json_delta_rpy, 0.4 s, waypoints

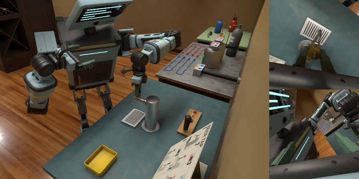R 354 -83 1201, -46 88 -7, 82 40 -40, 110. L 441 171 966, 0 0 -100, -76 65 0, 33. Base. Camera 1204 -208 1533, -76 36 -54, 41 91 2

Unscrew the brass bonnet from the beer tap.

{"right": {"position": {"x": 0.3, "y": -0.5, "z": 0.3}}, "left": {"position": {"x": 0.2, "y": -0.8, "z": -0.9}, "rotation": {"roll": 0.1, "pitch": 0.0, "yaw": 50.5}, "grip": 0.19}, "base": {"forward": 0.1, "left": -0.3, "turn_left": 0.0}}
